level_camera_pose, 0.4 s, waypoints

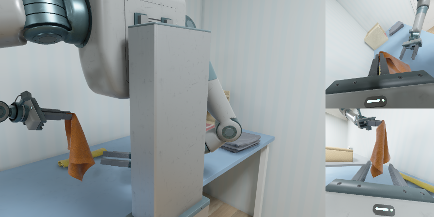R -253 433 937, -98 -14 -13, -13 0 99, 69. L -388 234 903, 56 25 79, 60 54 -60, 5. Base. Camera 563, 0 22 98, 100 -1 0
R437608484402486487487500599069 L403558476556525579560554440005 B500500500

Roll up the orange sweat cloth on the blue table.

L403558476556525579560553440005
